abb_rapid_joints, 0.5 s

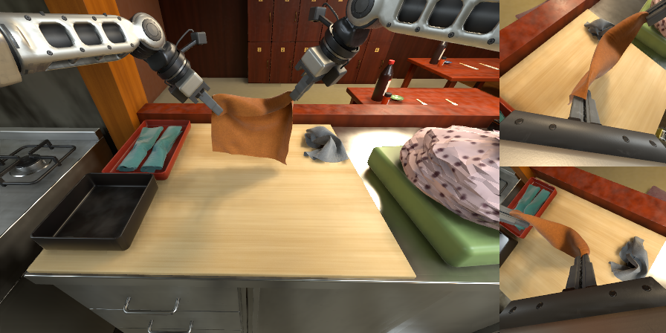R joints 111 30 -105 70 112 -59 -6, 625 -114 224, 40 38 -83, 68 -73 0, 2. L joints 108 24 -113 58 136 -56 -40, 633 84 182, 27 -54 -80, -89 -46 2, 2. Torso joints 474. Base. Head 0 40. Camera 125 0 415, 77 0 -64, 0 -100 0
T_ROB_R: MoveAbsJ [111.0,29.9,-104.6,69.5,111.9,-59.2,-6.3], vmax, fine, tool0;
T_ROB_R: g_MoveTo 2.0;
T_ROB_L: MoveAbsJ [107.9,23.9,-113.5,58.4,136.0,-55.5,-40.1], vmax, fine, tool0;
T_ROB_L: g_MoveTo 1.8;
Set_torso [473.8];
Set_base [0.0,0.0,0.0];
Set_head [0.0,39.9];

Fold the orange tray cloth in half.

T_ROB_R: MoveAbsJ [108.3,32.1,-106.2,74.6,108.6,-55.1,-3.7], vmax, fine, tool0;
T_ROB_R: g_MoveTo 3.0;
T_ROB_L: MoveAbsJ [103.1,24.7,-113.8,58.4,139.0,-53.8,-42.1], vmax, fine, tool0;
T_ROB_L: g_MoveTo 2.9;
Set_torso [474.6];
Set_base [-0.1,0.0,0.0];
